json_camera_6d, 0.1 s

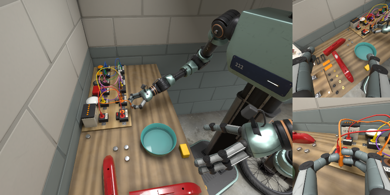R -94 45 866, -84 52 -17, -49 -58 65, 4, tips 0 -12 128, 12 8 130, -12 10 130. L 158 122 387, -77 29 56, 42 -43 80, 126, tips 0 75 145, 12 -74 147, -12 -74 147. Base. Camera 710, 2 -74 -67
{"right": {"position": [-0.094, 0.045, 0.866], "rotation": [-0.244, -0.626, -0.740, -0.492, -0.578, 0.651], "gripper": 0.004, "thumb": [0.000, -0.012, 0.128], "index": [0.012, 0.008, 0.130], "middle": [-0.012, 0.010, 0.130]}, "left": {"position": [0.158, 0.122, 0.387], "rotation": [-0.473, -0.856, -0.208, 0.419, -0.426, 0.801], "gripper": 0.126, "thumb": [0.000, 0.075, 0.145], "index": [0.012, -0.074, 0.147], "middle": [-0.012, -0.074, 0.147]}, "base": [0.000, 0.000, 0.000]}

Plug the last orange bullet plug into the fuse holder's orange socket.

{"right": {"position": [-0.113, 0.043, 0.863], "rotation": [-0.115, -0.653, -0.748, -0.580, -0.567, 0.585], "gripper": 0.000, "thumb": [0.000, 0.000, 0.121], "index": [0.012, -0.002, 0.123], "middle": [-0.012, -0.001, 0.124]}, "left": {"position": [0.158, 0.122, 0.387], "rotation": [-0.472, -0.857, -0.208, 0.419, -0.426, 0.802], "gripper": 0.126, "thumb": [0.000, 0.075, 0.145], "index": [0.012, -0.074, 0.147], "middle": [-0.012, -0.074, 0.147]}, "base": [0.000, 0.000, 0.000]}
